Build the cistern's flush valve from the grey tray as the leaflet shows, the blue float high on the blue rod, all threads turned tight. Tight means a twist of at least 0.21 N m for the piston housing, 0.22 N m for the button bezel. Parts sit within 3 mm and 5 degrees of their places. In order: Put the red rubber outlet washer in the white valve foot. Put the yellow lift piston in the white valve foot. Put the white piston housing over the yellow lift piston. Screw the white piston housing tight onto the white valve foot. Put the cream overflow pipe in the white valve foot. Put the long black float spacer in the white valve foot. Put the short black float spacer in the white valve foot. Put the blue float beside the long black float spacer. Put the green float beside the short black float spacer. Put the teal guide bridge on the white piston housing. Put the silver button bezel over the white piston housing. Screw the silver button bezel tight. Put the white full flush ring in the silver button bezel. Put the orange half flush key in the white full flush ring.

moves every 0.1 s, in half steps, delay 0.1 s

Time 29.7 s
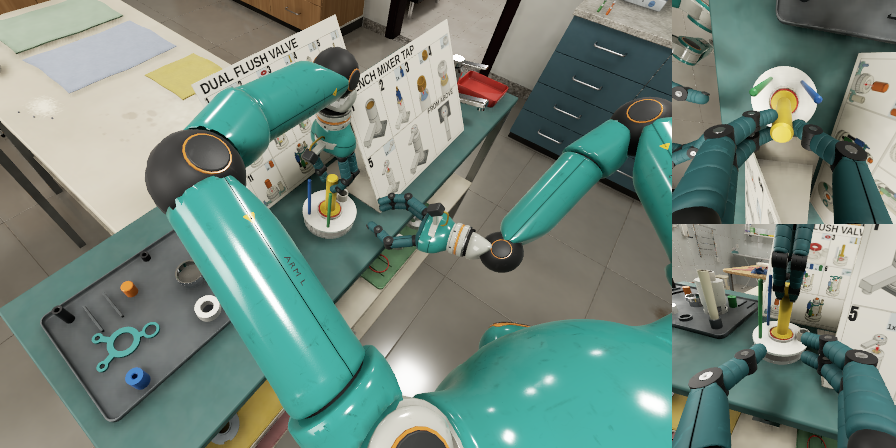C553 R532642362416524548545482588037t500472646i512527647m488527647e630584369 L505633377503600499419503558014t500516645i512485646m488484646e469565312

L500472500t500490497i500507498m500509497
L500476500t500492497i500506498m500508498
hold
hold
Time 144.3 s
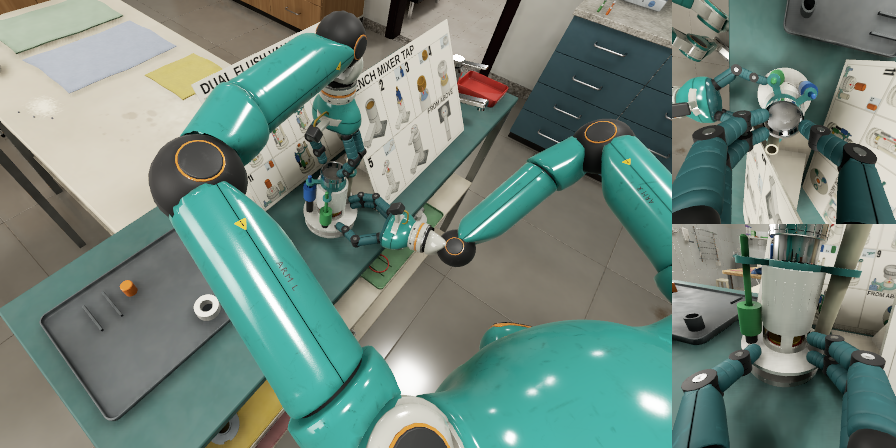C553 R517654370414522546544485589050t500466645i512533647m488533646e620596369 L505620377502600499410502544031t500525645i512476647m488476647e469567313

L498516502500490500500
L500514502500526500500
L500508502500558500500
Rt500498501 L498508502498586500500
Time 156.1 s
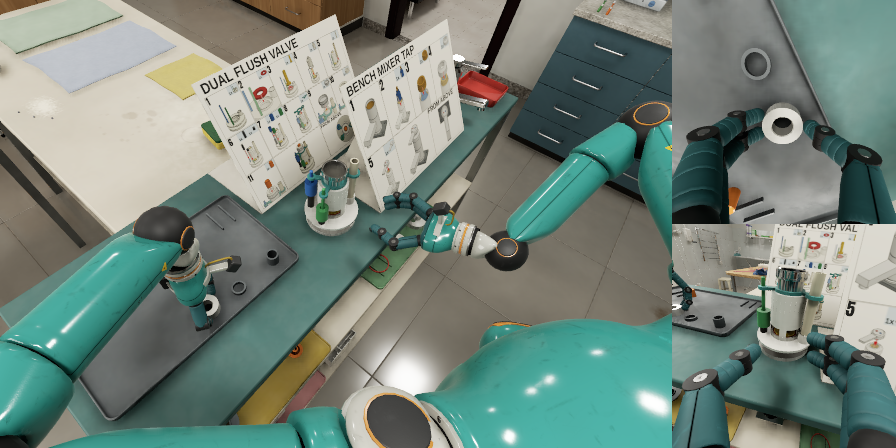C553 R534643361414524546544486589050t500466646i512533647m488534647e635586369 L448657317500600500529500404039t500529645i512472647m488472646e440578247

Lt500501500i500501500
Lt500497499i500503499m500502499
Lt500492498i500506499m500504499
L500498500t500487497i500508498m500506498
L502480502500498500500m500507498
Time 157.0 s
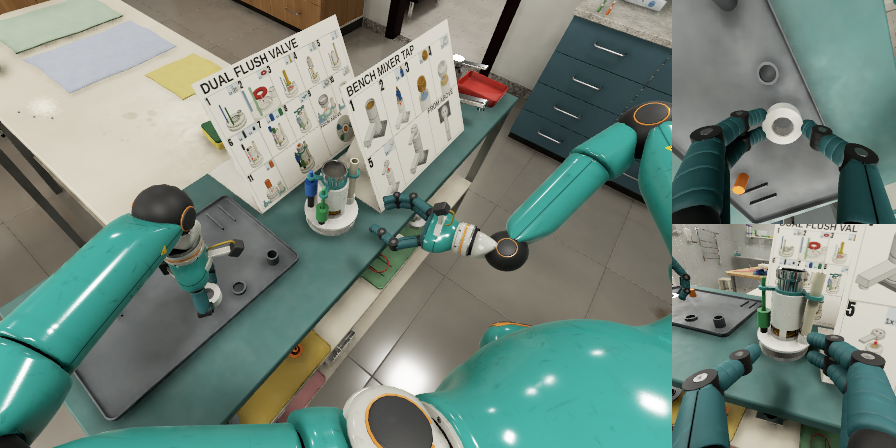C553 R534643361414524546544486589050t500466646i512533647m488534647e635586369 L453645322500600500532501405036t500527645i512474647m488474646e440578249

L568428567498490500500e497508584
L573436576500488500500e504500595
L577442578500486500500
L580448579500486500500
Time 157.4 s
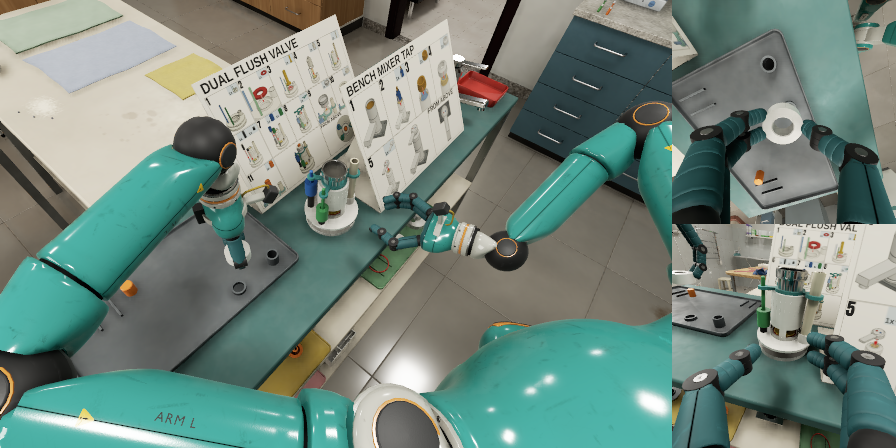C553 R534643361415524546544486589050t500466646i512533647m488534647e635586369 L468630338500600500541500409036t500527645i512474647m488474646e441578269

L580452581500486500500
L580456581500486500500
L582460583500486500500e552486604
L584464583500486502500
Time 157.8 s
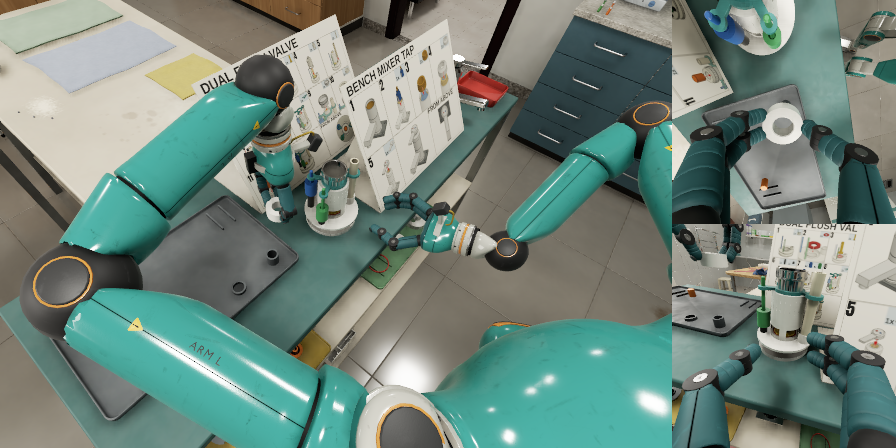C553 R534643361415524546544486589050t500466646i512533647m488534647e635586369 L485621356501600500550499414036t500527645i512474647m488474646e449577293

L584468583502488502500
L578476578502490500500
L567484569502492500500
L549498549502494500500
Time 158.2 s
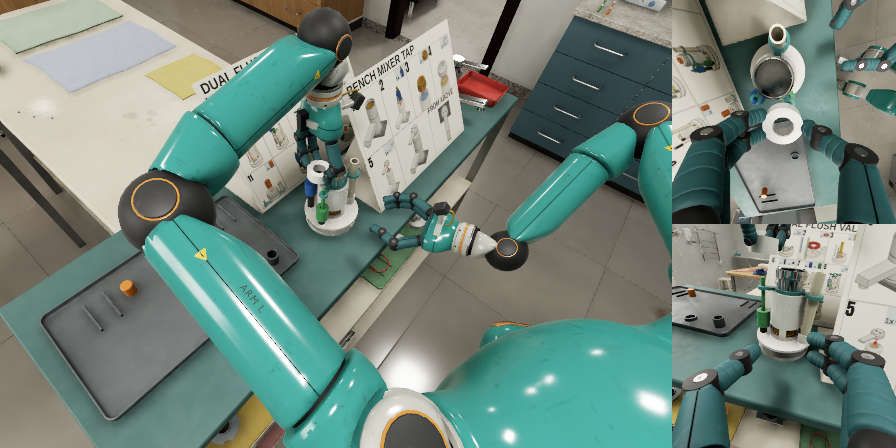C553 R534643361415524546544486589050t500466646i512533647m488534647e635586369 L502616373500600499557499418036t500527645i512474647m488474646e464575312

L531506531
L513508515
hold
hold
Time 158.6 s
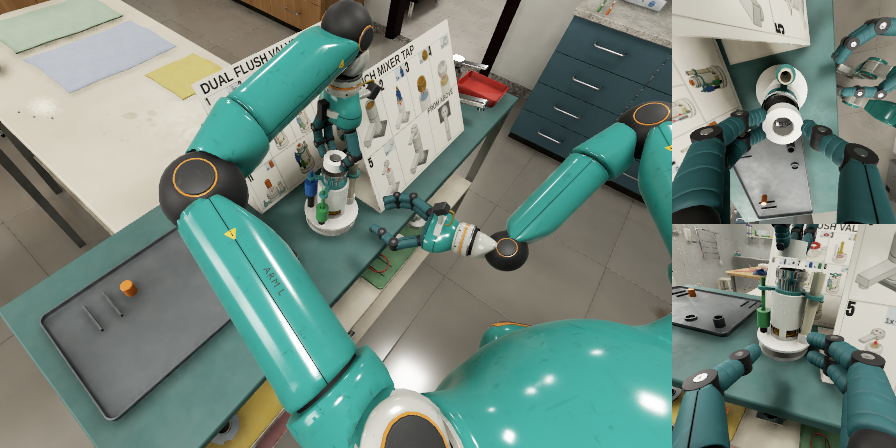C553 R534643361414524546544486589050t500466646i512533647m488534647e635586369 L506617377500600500558500418036t500527645i512474647m488474646e468575315

hold
hold
hold
L502508504
L503514510
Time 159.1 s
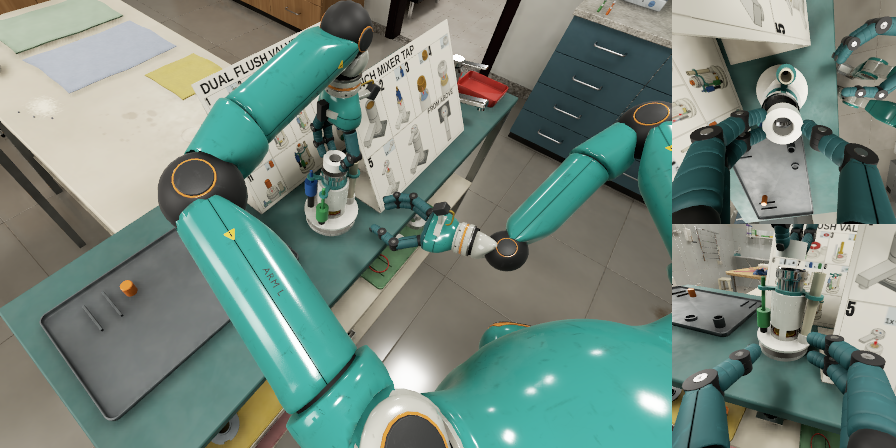C553 R534643361414524546544486589050t500466646i512533647m488534647e635586369 L506617377500600500558500418036t500527645i512474647m488474646e468576316

L503516508
L502512504
L500510500
L500510500
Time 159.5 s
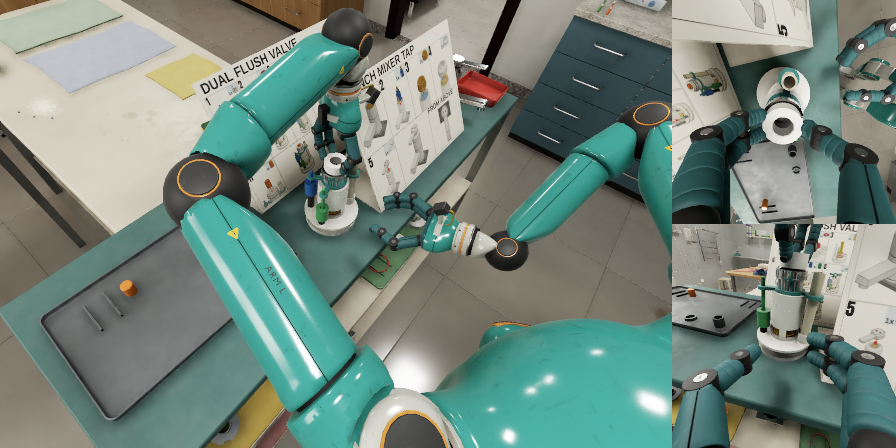C553 R534643361414524546544486589050t500466646i512533647m488534647e635586369 L506620378500600500558500418036t500527645i512474647m488474646e468577316

L500512500
L500512500
hold
hold
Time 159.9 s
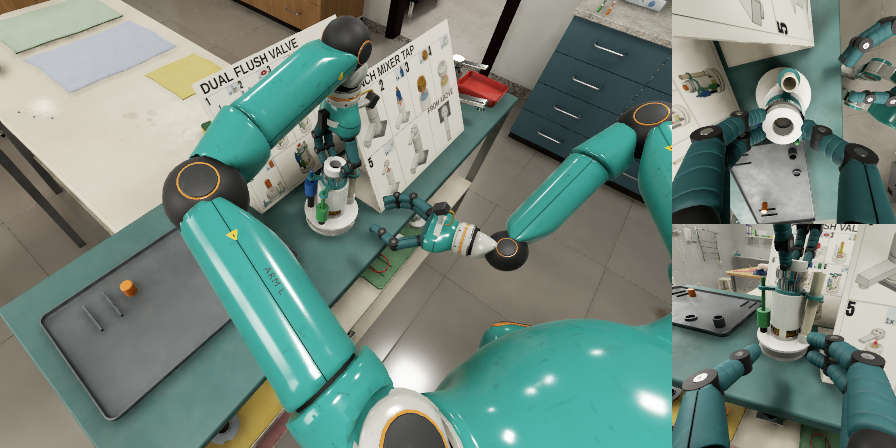C553 R534643361414524546544486589050t500466646i512533647m488534647e635586369 L506622378500600500558500418036t500527645i512474647m488474646e468578316

Lt500492498i500507499m500506499
Lt500497500i500502500m500502500
Lt500501500i500499500m500499500
Lt500502500i500498500m500498500
Lt500503500i500497500m500496500
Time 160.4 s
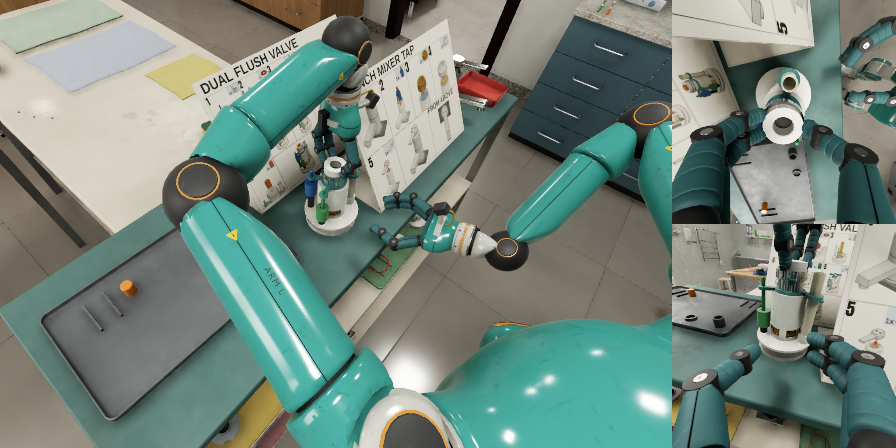C553 R534643361414524546544486589050t500466646i512533647m488534647e635586369 L506622378500600500558500418038t500529646i512472647m488473646e468578316

Lt500504500i500496500m500495500
hold
hold
L500498500
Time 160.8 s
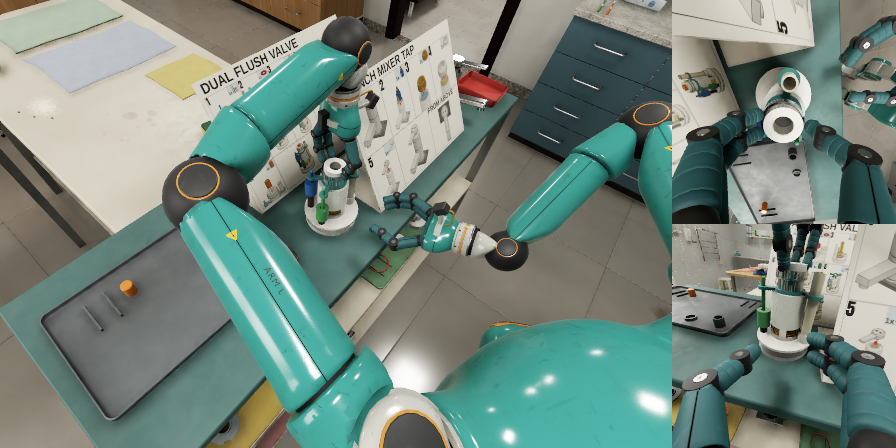C553 R534643361414524546544486589050t500466646i512533647m488534647e635586369 L506622378500600500558500418046t500532646i512469647m488469646e468578316

L500482500
L496464498
L481462490502498500500
L462472480e475480473
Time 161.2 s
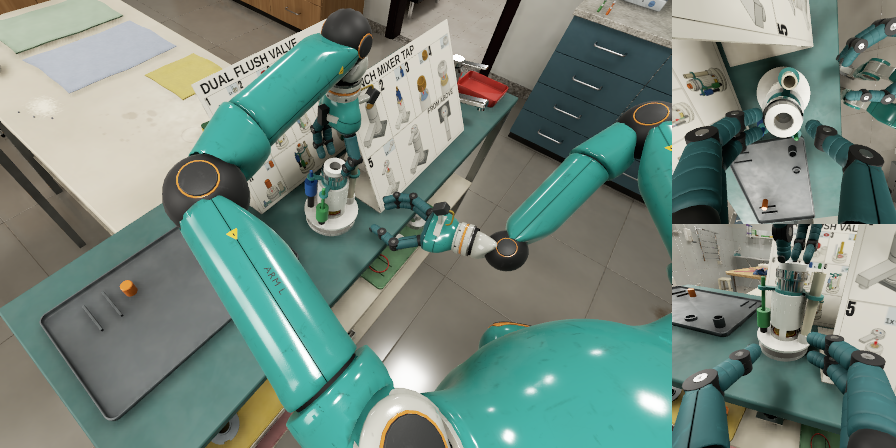C553 R534643361414524546544486589050t500466646i512533647m488534647e635586369 L505617378500600501558500419047t500533646i512468647m488468646e467576315

L431490463500496500500
L409504451498496498500
L395516445498494498500
L391522443500494500500
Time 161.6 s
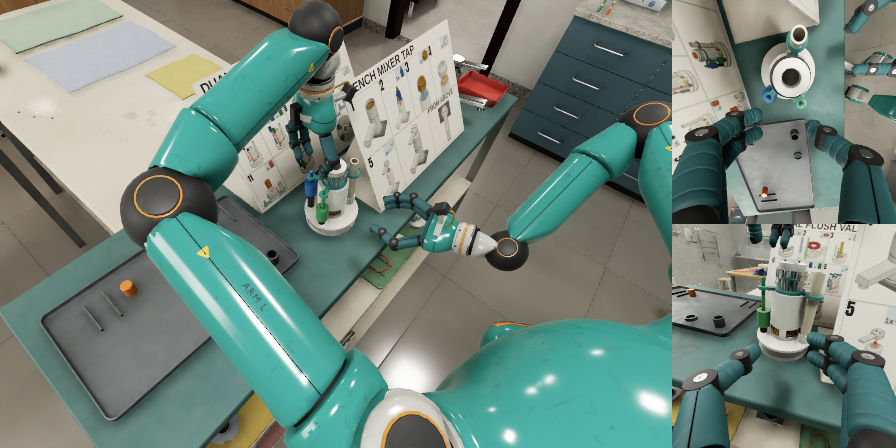C553 R534643361414524546544486589050t500466646i512533647m488534647e635586369 L490616369501600501560500420047t500533646i512468647m488468646e456576302

L391528443500494500500
L391530443498492500500
L391532445498492500500e462508422
L391534445498492500500e468504418
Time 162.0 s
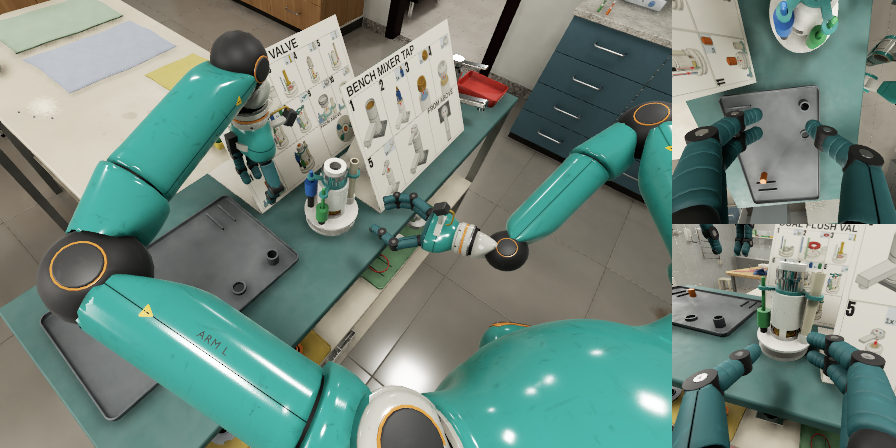C553 R534643361414524546544486589050t500466646i512533647m488534647e635586369 L466622357501600501565500424047t500533646i512468647m488468646e445579284

L393536445500492500500e474504421
L393538443500492500500e479506428
L395540445500492500500e485506434
L395542445500492500500e490502443
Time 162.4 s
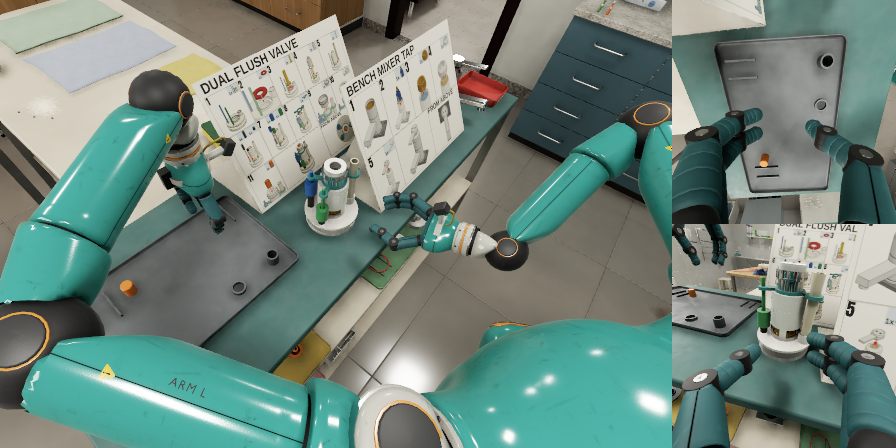C553 R534643361414524546544486589050t500466646i512533647m488534647e635586369 L443630344501600501569500428047t500533646i512468647m488468646e440580268

L395544447500492502500
L397546447500494502500
L405548450500494500500
L416544455
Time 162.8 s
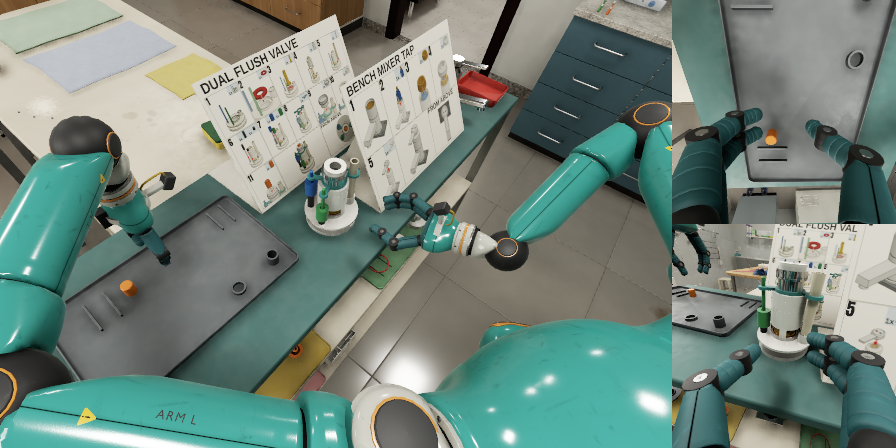C553 R534643361414524546544486589050t500466646i512533647m488534647e635586369 L421639332500600500573500431047t500533646i512468647m488468646e439581259

L439538468500498502500
L464530482500498502500
L483518492
hold
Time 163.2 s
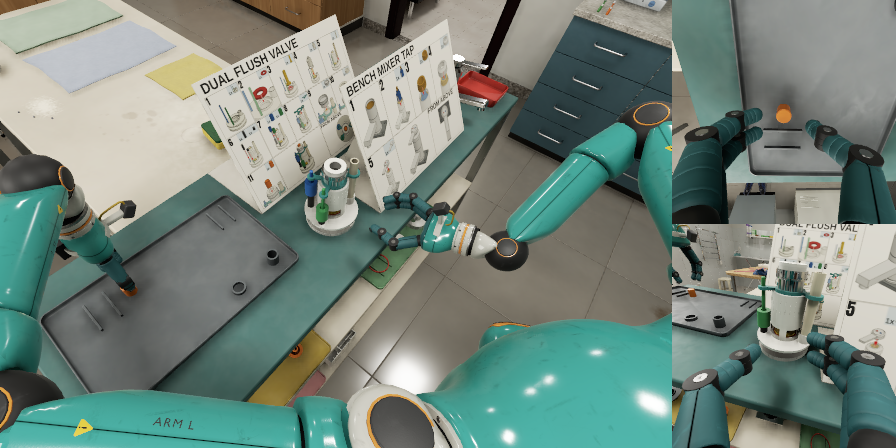C553 R534643361414524546544486589050t500466646i512533647m488534647e635586369 L409647326500600500574500433047t500533646i512468647m488468646e439582258

hold
hold
L504520498t500494500i500506500m500508501
L506538497m500510501
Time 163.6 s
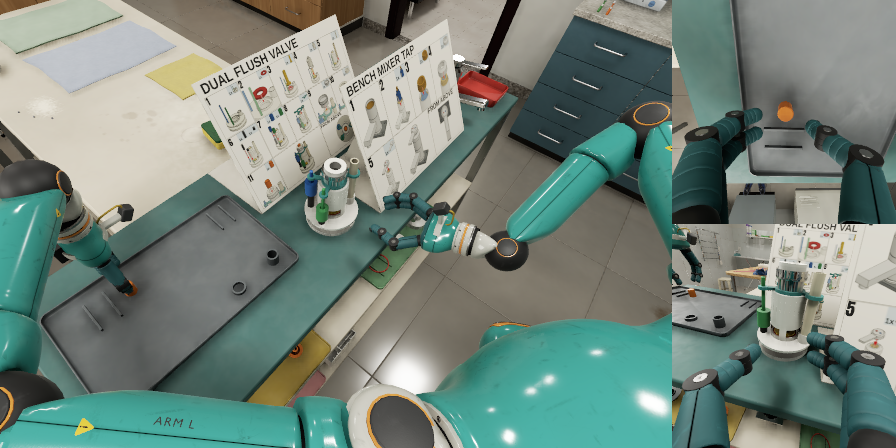C553 R534643361414524546544486589050t500466646i512533647m488534647e635586369 L409649325500600500574500433045t500532646i512469647m488470646e439582257

L504542496t500494500i500506500m500505500
L502532500t500494500i500506500m500505500
L502518500t500497499i500503499m500503499
L500506500t500494498i500505498m500507498
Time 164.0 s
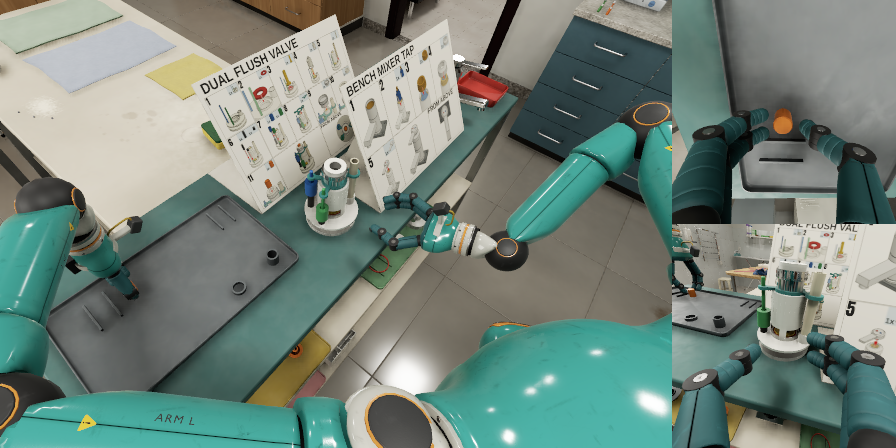C553 R534643361414524546544486589050t500466646i512533647m488534647e635586369 L410655325500600500574500433030t500524646i512477647m488477647e439584258

Lt500498499i500502499m500502499
Lt500495499i500504499m500503499
Lt500499501i500501501m500501501
Lt500498501i500503501m500503501
Lt500498501i500503501
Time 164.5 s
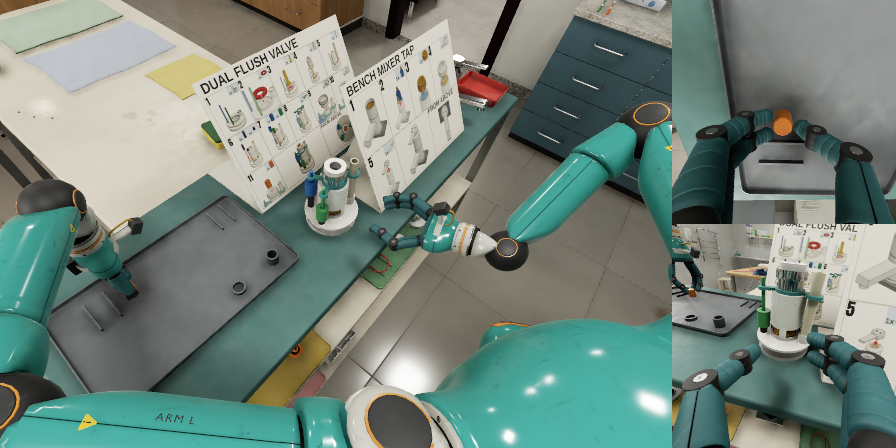C553 R534643361414524546544486589050t500466646i512533647m488534647e635586369 L410656325500600500574500433022t500520645i512480646m488481646e438584258

Lt500496500i500504500m500504500
Lt500496500i500505500m500505500
Lt500495500i500505500m500505500
Lt500501500i500505500m500501500
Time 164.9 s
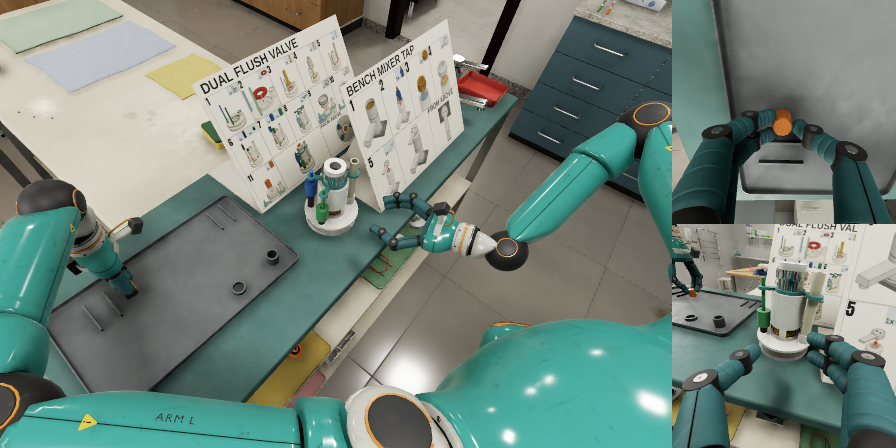C553 R534643361414524546544486589050t500466646i512533647m488534647e635586369 L410655325500600500574500433015t500517646i512484647m488485647e439584258

Lt500497499i500501499m500502499
Lt500494497i500503498m500504498
Lt500490496i500504498m500506498
L502498500i500505498
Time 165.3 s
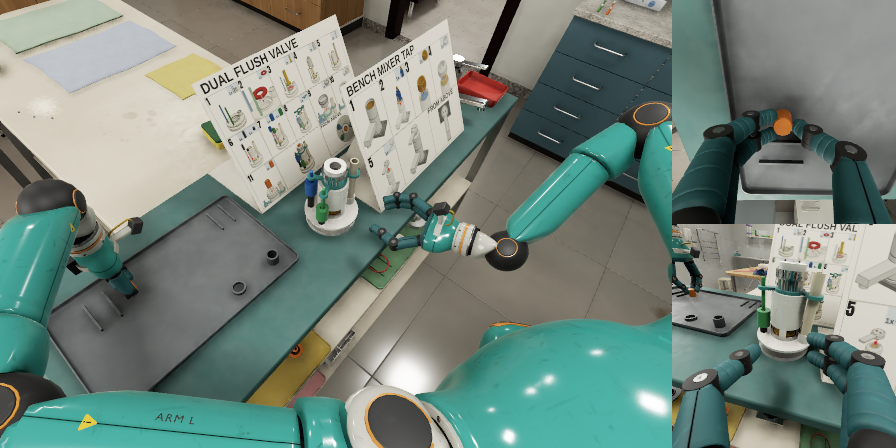C553 R534643361414524546544486589050t500466646i512533647m488534647e635586369 L410655325500600500574500433013t500516645i512485646m488486646e439584258

L504480502i500506498m500506498
L511458507
L538444520
L569438535t500493498
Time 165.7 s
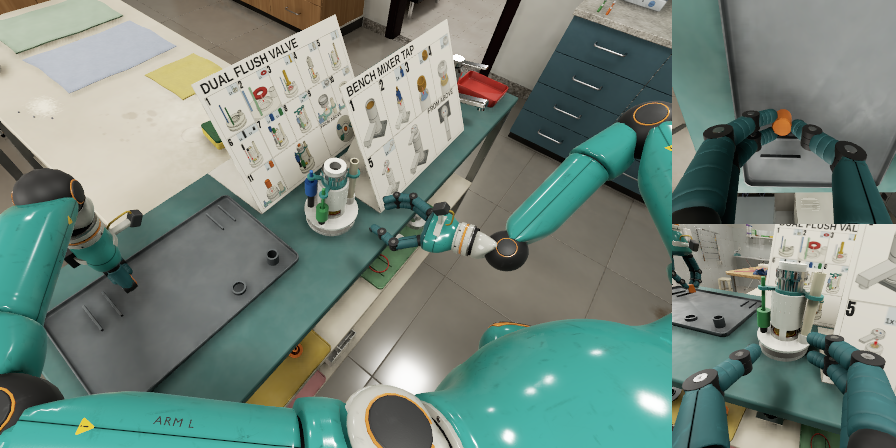C553 R534643361414524546544486589050t500466646i512533647m488534647e635586369 L414648327500600500574500433013t500516645i512485646m488486646e439582257

L592436547
L603438555498502500500
L607444557e507492551
L609448557e510488557
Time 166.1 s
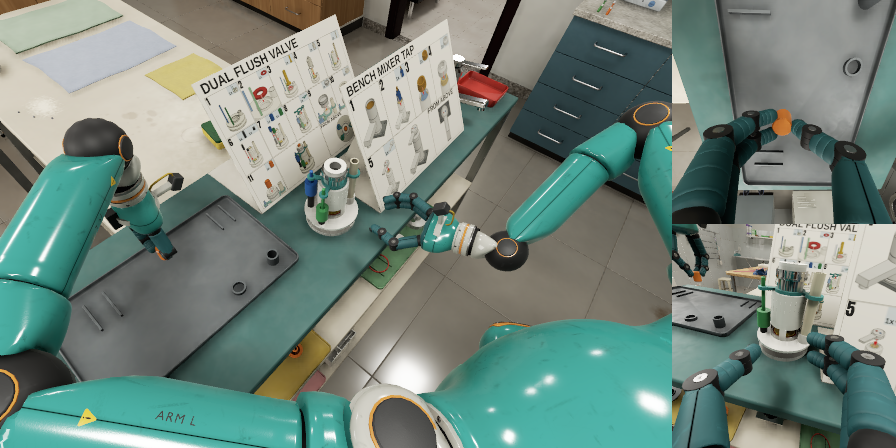C553 R534643361415524546544486589050t500466646i512533647m488534647e635586369 L435635339500600500573500432013t500516645i512485646m488486646e440581265

L611450557500502500500
L613452560
L613456560
L613456560
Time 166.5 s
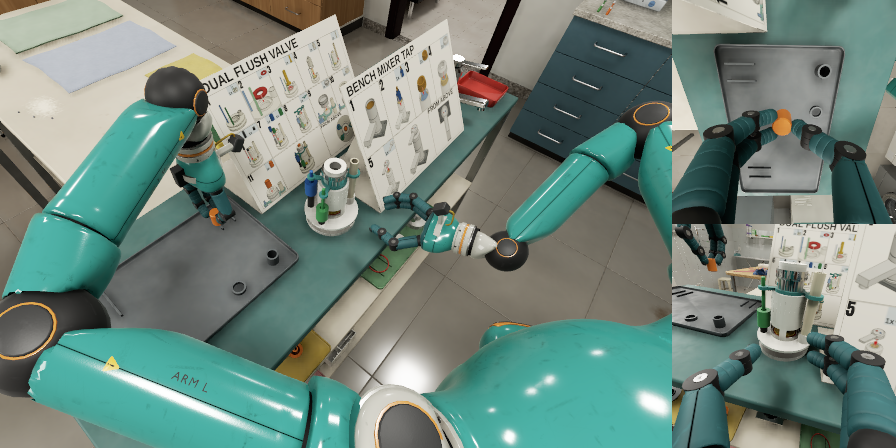C553 R534643361415524546544486589050t500466646i512533647m488534647e635586369 L459625352500600500573500432013t500516645i512485646m488486646e443579280

L613458560500502500500e543484591
L614460562e551478588
L614464562500502500500
L615468560
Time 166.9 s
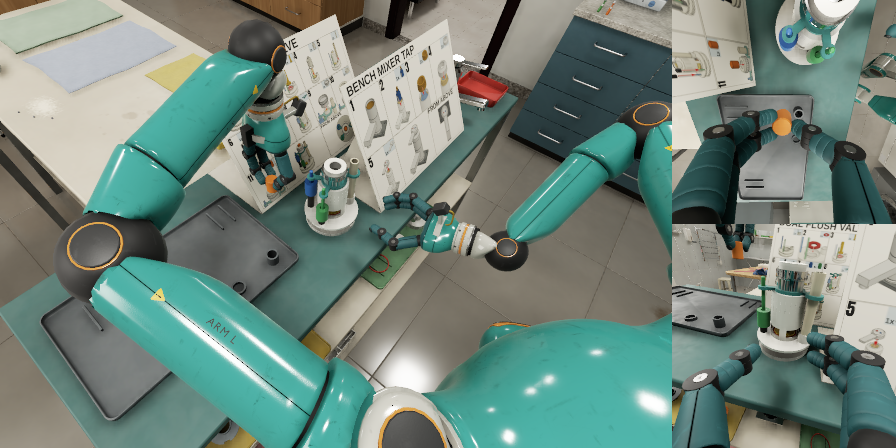C553 R534643361415524546544486589050t500466646i512533647m488534647e635586369 L483616366500600500572500431013t500516645i512485646m488486646e454575300

L609472557
L599480552
L574492540
L548502525
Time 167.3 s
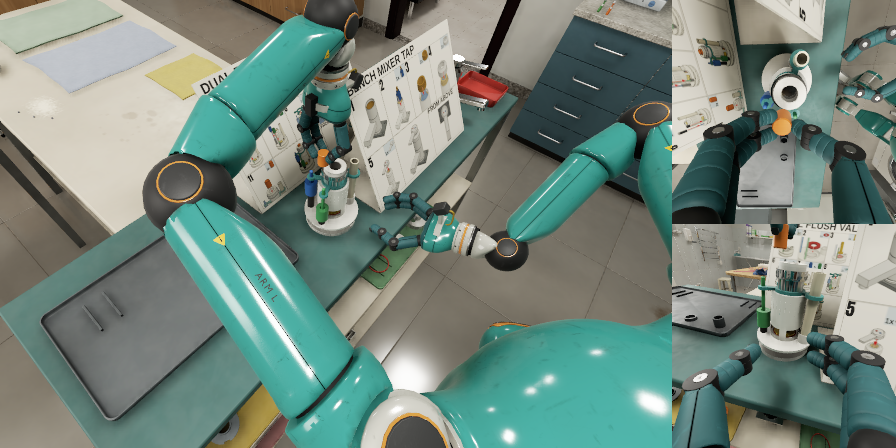C553 R534643362415524546544486589050t500466646i512533647m488534647e635586369 L504612377500600499572500431013t500516645i512485646m488486646e468573315

L521506512
hold
hold
hold
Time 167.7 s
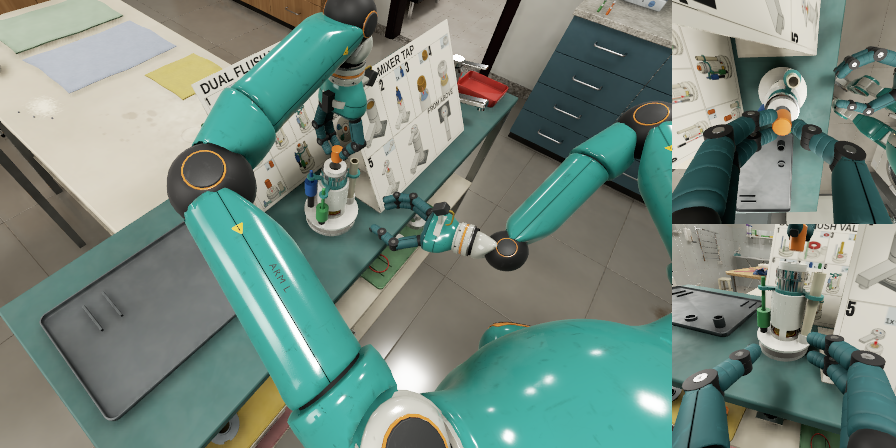C553 R534643361414524546544486589050t500466646i512533647m488534647e635586369 L506613378500600500572500431013t500516645i512485646m488486646e470573317

L500500500500502500500
L500502500
L498512500500500498500
L498522498502500496500
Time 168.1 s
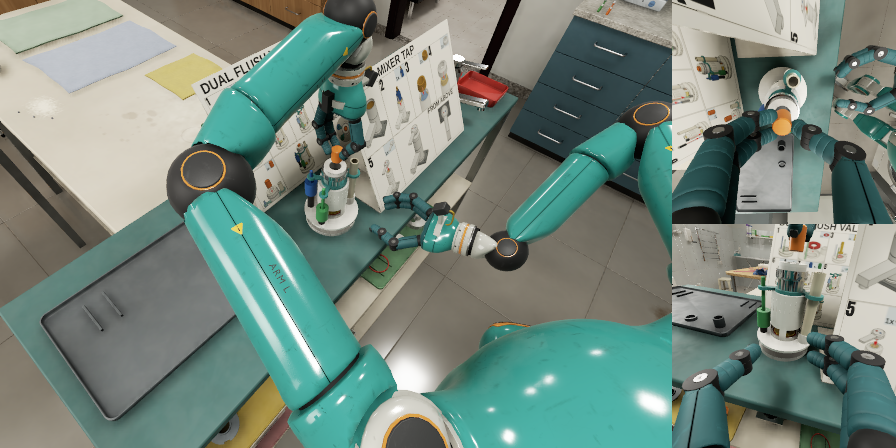C553 R534643361414524546544486589050t500466646i512533647m488534647e635586369 L506614378501600500572499430013t500516645i512485646m488486646e470574316

L498524498
L498520500
L500518500
L500518500
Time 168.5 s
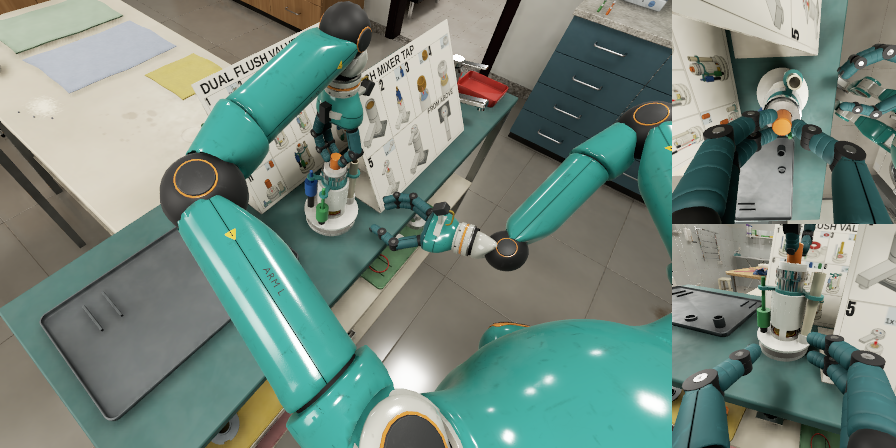C553 R534643361414524546544486589050t500466646i512533647m488534647e635586369 L506618378502600501571499430013t500516645i512485646m488486646e468577316

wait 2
L500500500
hold
Lt500495498i500505498m500505498
Lt500498499i500502499m500502499
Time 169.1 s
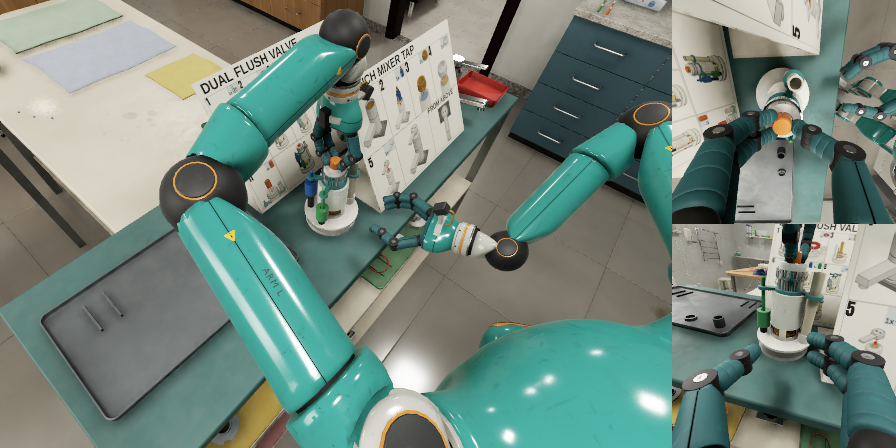C553 R534643361414524546544486589050t500466646i512533647m488534647e635586369 L506620378502600501571499430013t500516645i512485646m488486646e468577316

Lt500501500i500499500m500499500
Lt500502500i500497500m500498500
Lt500503500i500496500m500496500
Lt500504500i500496500m500495500
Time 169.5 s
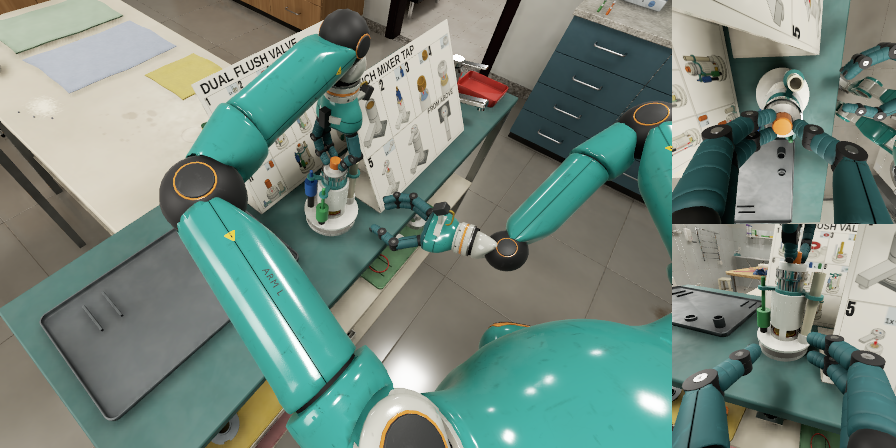C553 R534643361414524546544486589050t500466646i512533647m488534647e635586369 L506620378502600501571499430018t500518645i512482646m488484646e468577316

Lt500508500i500492500m500490500
Lt500507500
Lt500505500
hold
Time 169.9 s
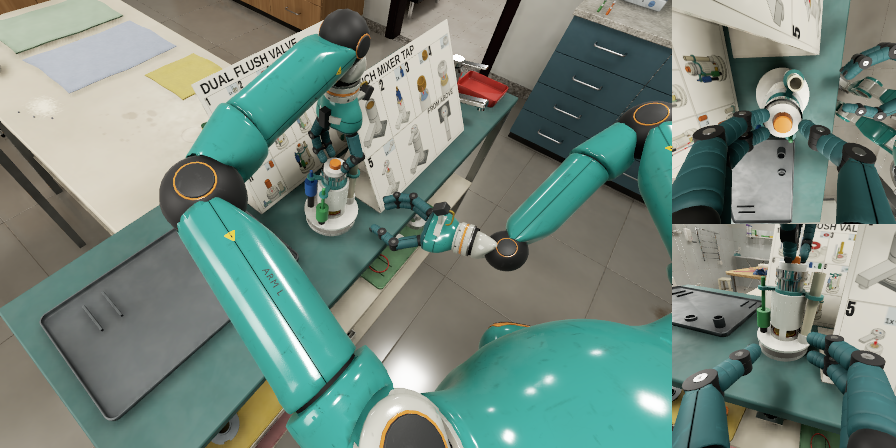C553 R534643361414524546544486589050t500466646i512533647m488534647e635586369 L506620378502600501571499430033t500526645i512475646m488475646e468577316

L500498500t500501500
L500482500
L500466500
L496450498
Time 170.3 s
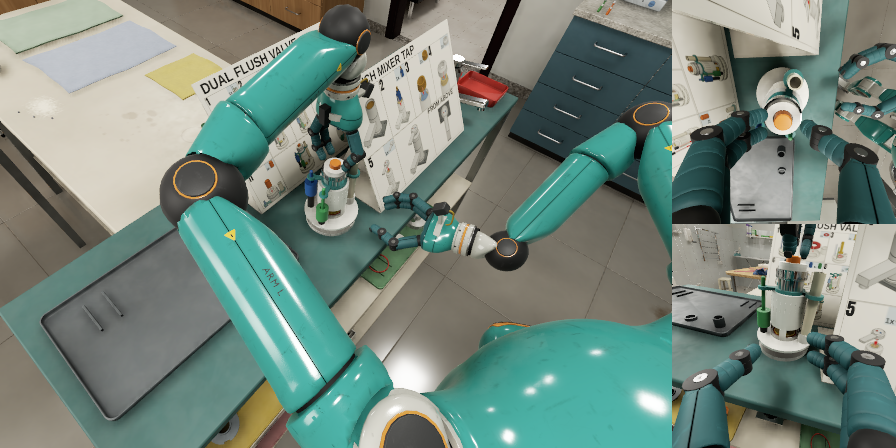C553 R534643361414524546544486589050t500466646i512533647m488534647e635586369 L506616378502600501571499430035t500527645i512474646m488474646e468576316

L489444493e509466493
Re496494500 L474442483e494454475
L461446472e483458466
L461460472e479474468
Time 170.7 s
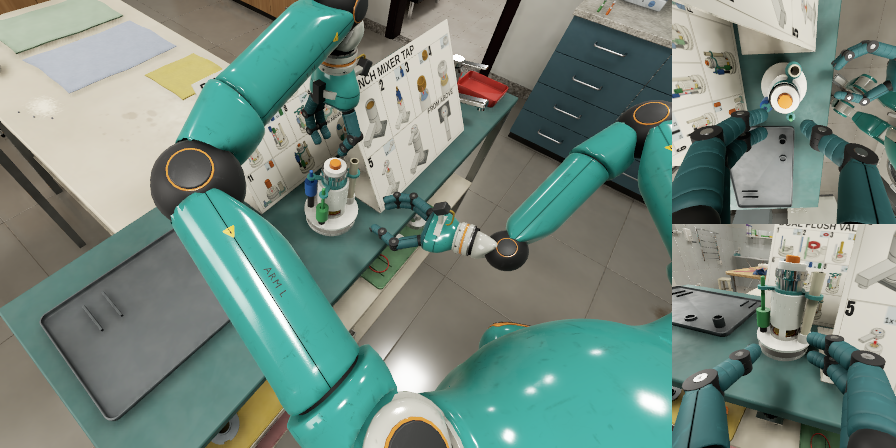C553 R534643361414524546544486589050t500466646i512533647m488534647e634585369 L501604375502600501572500430035t500527645i512474646m488474646e467567311

L470478481498500500500e485484474
L483492490
hold
L500500500
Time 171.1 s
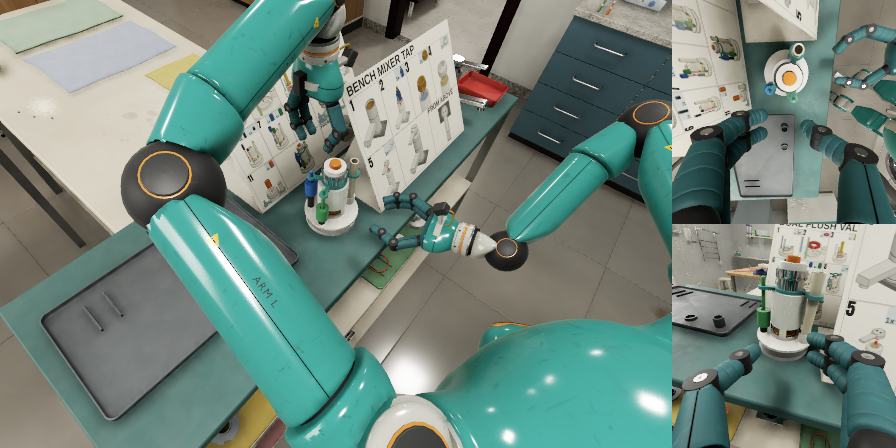C553 R534643361414524546544486589050t500466646i512533647m488534647e634585369 L497601372502600500572499430035t500527645i512474646m488474646e465565308

hold
hold
hold
hold
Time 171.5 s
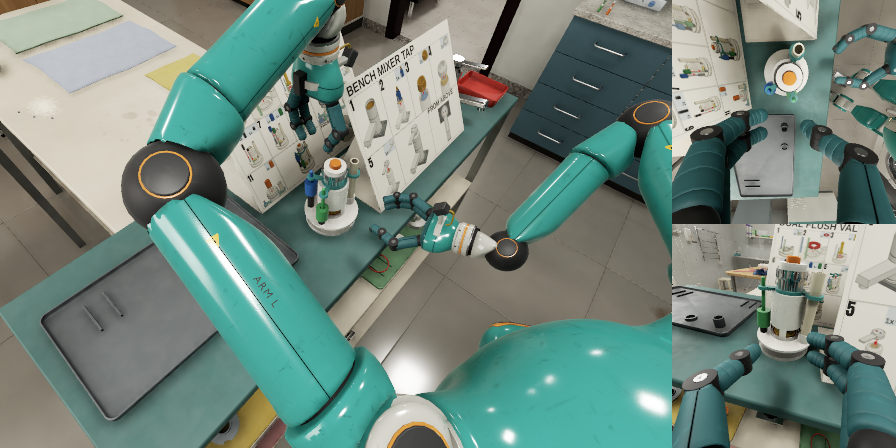C553 R534643361414524546544486589050t500466646i512533647m488534647e634585369 L497601372502600500572499430035t500527645i512474646m488474646e465565308

hold
hold
hold
hold
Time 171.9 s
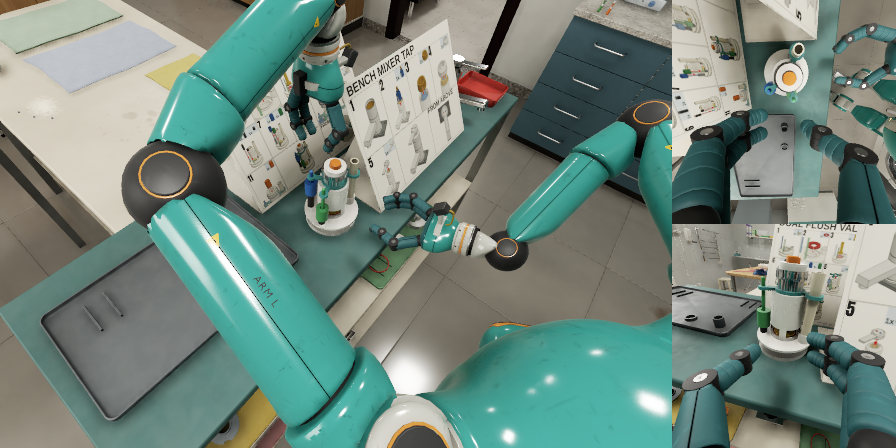C553 R534643361414524546544486589050t500466646i512533647m488534647e634585369 L497601372502600500572499430035t500527645i512474646m488474646e465565308

done
